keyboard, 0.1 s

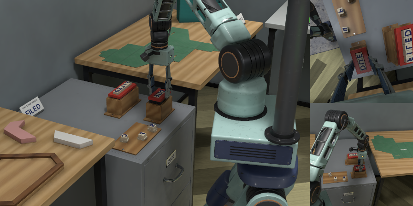R 20 877 1801, 1 100 -1, -89 1 45, 52. Base. Camera 1694, 0 46 89, 100 0 0

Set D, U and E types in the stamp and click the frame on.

> k1 x8
